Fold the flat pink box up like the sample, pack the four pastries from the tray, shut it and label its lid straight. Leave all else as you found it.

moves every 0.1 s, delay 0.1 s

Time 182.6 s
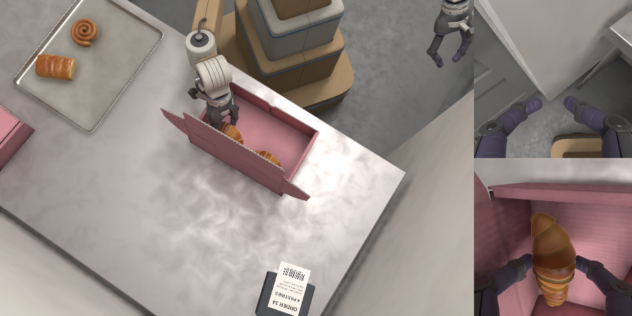C577 R492826338509594468552523582045t500470646i500531647e484778423 L636809384519584448406500466026t500522646i500479646e628779478

R500518502
R500512502
R500506501
R500502501
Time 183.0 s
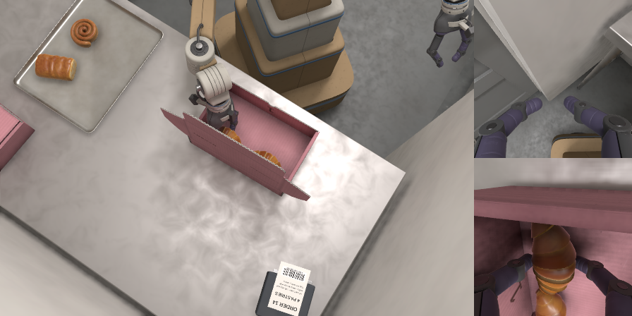C577 R492834339509595469552522582045t500470646i500531647e481778423 L636809384519584448406500466026t500522646i500479646e628779478

hold
hold
Rt500501500i500498500
Rt500499500i500500501
Rt500498500i500502500
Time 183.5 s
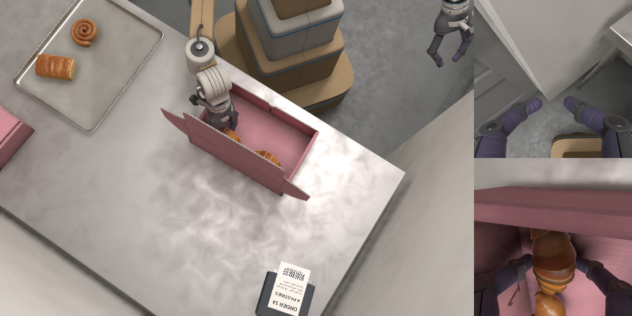C577 R492834339509594468552522582045t500470646i500531647e481778423 L636809384519584448406500466026t500522646i500479646e628779478

Rt500496500i500504500
Rt500492500i500508499
Ri500506499
hold
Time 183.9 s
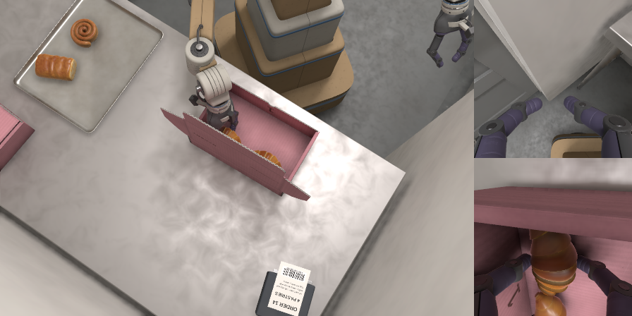C577 R492834339509594469552522582057t500464646i500537647e480778423 L636809384519584448406500466026t500522646i500479646e628779478

Ri500501500
hold
hold
R501495501
R501490501
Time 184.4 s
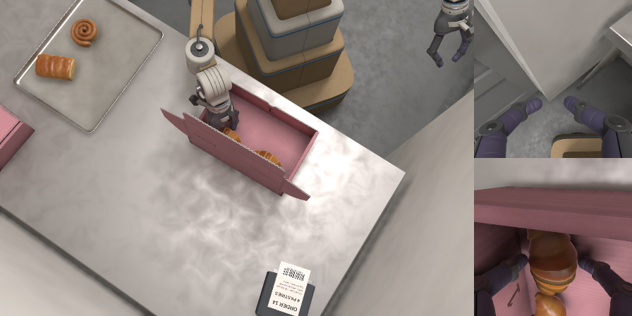C577 R492834339509594469552522582061t500461646i500539646e481778423 L636809384519584448406500466026t500522646i500479646e628779478

R501479502
R501466503
R503455506
R507449511
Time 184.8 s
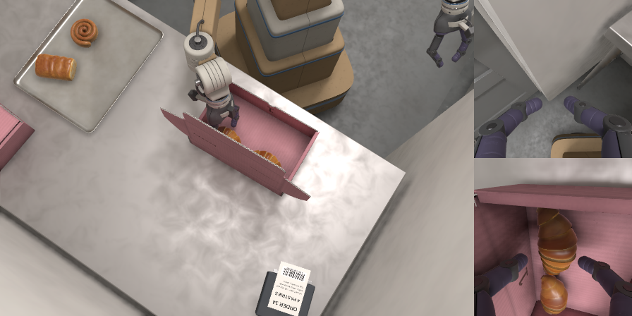C577 R493818340509594468552523582061t500461646i500539646e488777423 L636809384519584448406500466026t500522646i500479646e628779478

R496456520498507500500t500488500i500512500
R474478529495521498500t500479500i500521500e506508531
R458493536492531497500e488513546
R452497537491534497500e479512550
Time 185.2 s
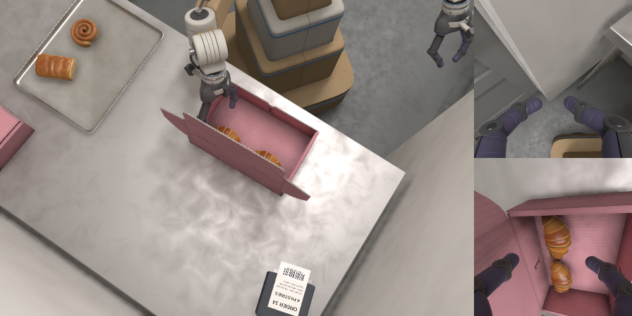C577 R484810350502592460572526564096t500443646i500555647e494780434 L636809384518584448406500466026t500522646i500479646e628779478

R451497537491534497500
R453497535491534497500
R453498535492535497500
R453500535493534496500
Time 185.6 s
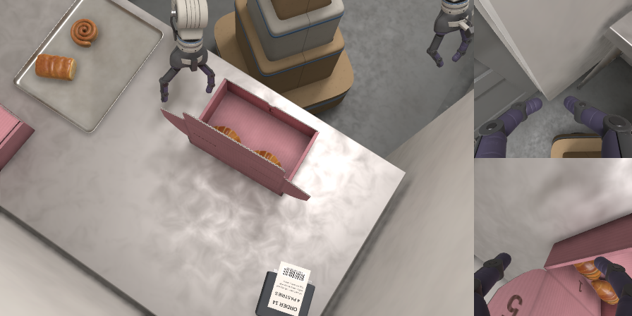C577 R463809365483586452595528517103t500440646i500559647e479781455 L636809384519584448406500466026t500522646i500479646e628779478

R452502535494534494500
R452503535496534493500
R453503535497534492500
R453503533498534492500
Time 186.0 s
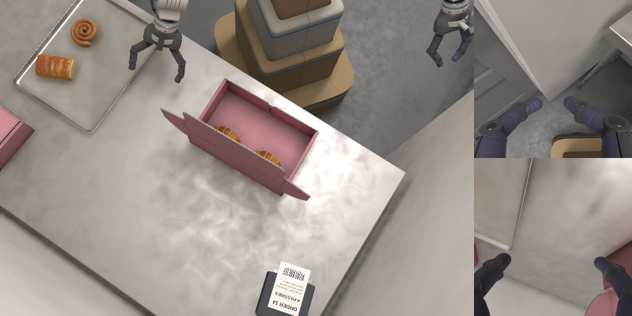C577 R442811380469586458593517467103t500440646i500559647e476779467 L636809384519584448406500466026t500522646i500479646e628779478

R452504533498534492500
R451505535499535492500
R452505536499534492500
R450504535498534492500
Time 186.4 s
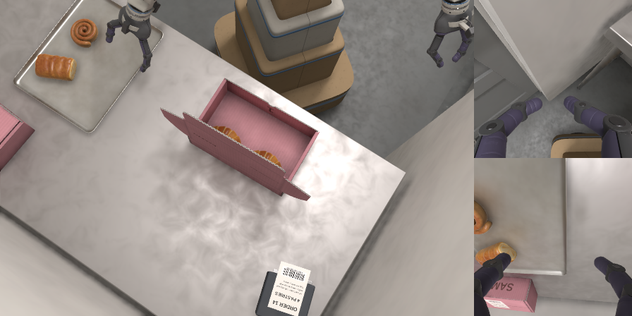C577 R422814394463589473567506426103t500440646i500559647e484781460 L636809384519584448406500466026t500522646i500479646e628779478

R451505535498534491500
R452505534499534491500
R451505535499535491500
R451505535499534492500
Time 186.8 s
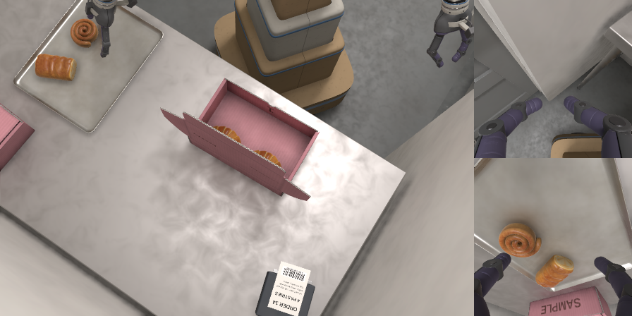C577 R401816409466593489523497403103t500440646i500559647e475781451 L636809384519584448406500466026t500522646i500479646e628779478

R464504526499526494500
R482501514500514497500
hold
hold
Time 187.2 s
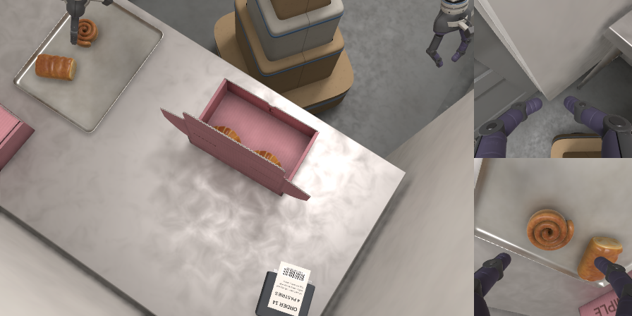C577 R391818416469595496498495400103t500440646i500559647e467780449 L635809384519584448406500466026t500522646i500479646e628779478

hold
hold
R500516501502499498500
R499531501504499496500
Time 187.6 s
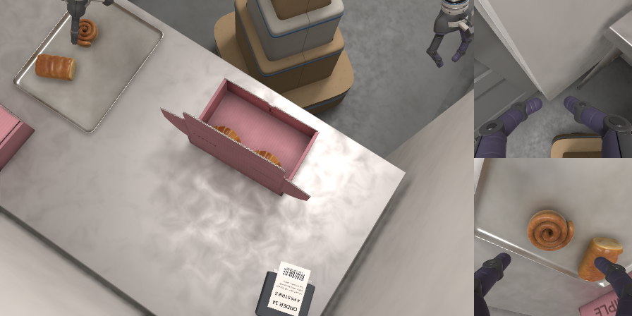C577 R391820416470595497499497400103t500440646i500559647e467780449 L636809384519584448406500466026t500522646i500479646e628779478

R499535501
R500529501t500507500i500495500
R502522502500500500500
R502515502t500505500i500495500
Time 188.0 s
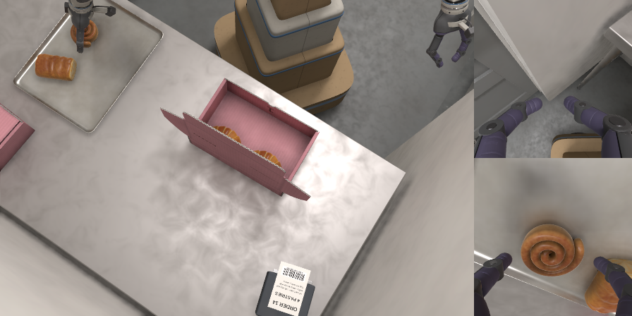C577 R391834416473596500499500400095t500445646i500556646e467780448 L636809384519584448406500466026t500522646i500479646e628779478

R501507501t500503501i500494501
Rt500513501i500479501
Rt500501501i500493501
Rt500510500i500480498
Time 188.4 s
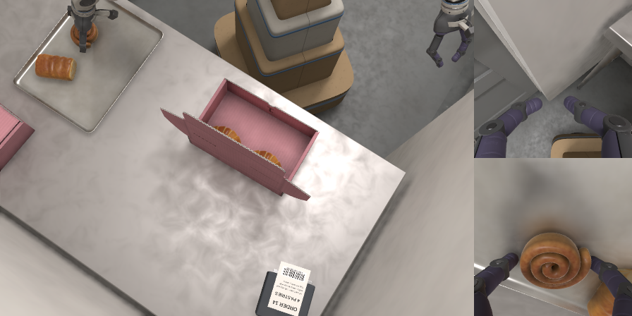C577 R391836416473596500499500400082t500450647i500548648e467780448 L635809384519584448406500466026t500522646i500479646e628779478

Rt500496499i500506499
Ri500508499
Rt500496499i500510499
R501497502t500499500i500505500
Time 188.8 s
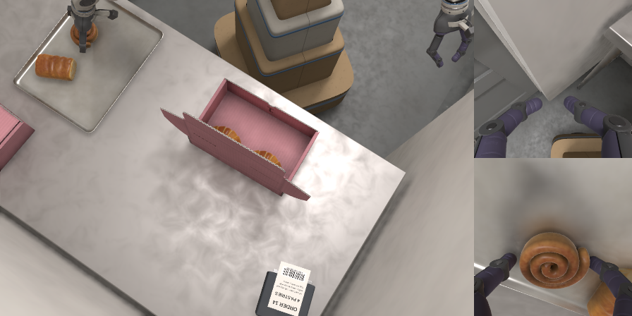C577 R391836416473596500499500400091t500446646i500553647e467780448 L636809384519584448406500466026t500522646i500479646e628779478

Ri500501500
Rt500501500i500498500
R500499501
hold
Rt500504500i500495500
Ri500495500
Ri500495500
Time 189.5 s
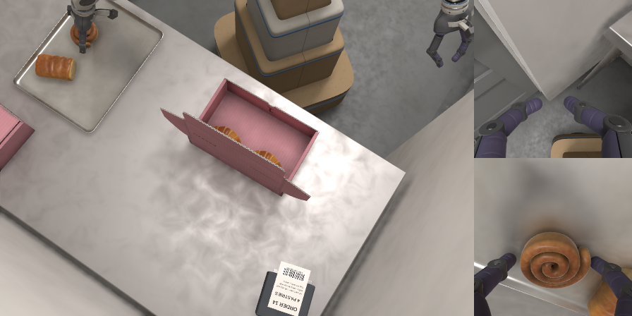C577 R391836416473596500499500400087t500448646i500551646e467780448 L636809384519584448406500466026t500522646i500479646e628779478

Rt500498500i500499500
Rt500501500i500494500
hold
Rt500504500i500493500
Rt500505500
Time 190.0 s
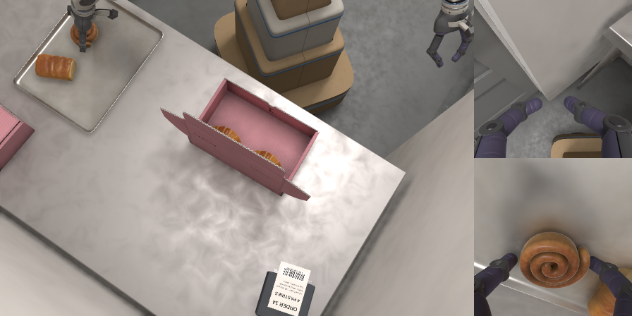C577 R391836416473596500499500400082t500449646i500548646e467780448 L636809384519584448406500466026t500522646i500479646e628779478

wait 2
R501491501i500494500
R501482501
R501466502498500502500
R502453501495500503500
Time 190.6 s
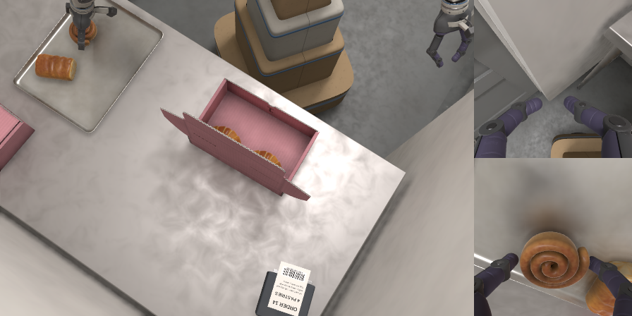C577 R391828416472596499499498400082t500449646i500548646e467780449 L635809384519584448406500466026t500522646i500479646e628779478

R512450496494498503500
R523458490495495503500
R533473483497493503500
R543485477498491503500
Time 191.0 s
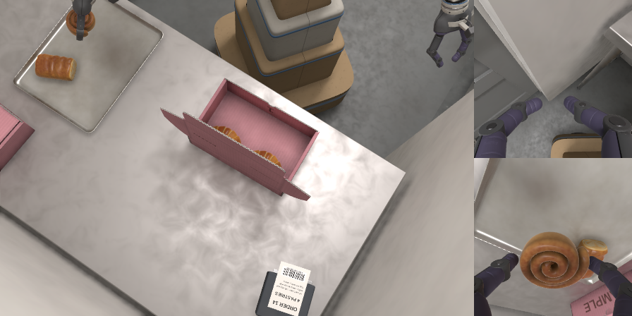C577 R399811411467594490506491401082t500449646i500548646e473781450 L636809384519584448406500466026t500522646i500479646e628779478

R547494475499490502500
R548497474499489501500
R548498474499489501500
R548498474499489501500
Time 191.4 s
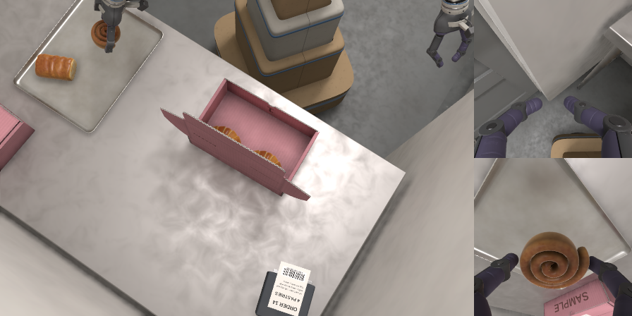C577 R419810400466593484521491403082t500449646i500548646e478781459 L636809384519584448406500466026t500522646i500479646e628779478

R548499473499489501500
R549499473499489501500
R550499473499489501500
R549499474499489501500
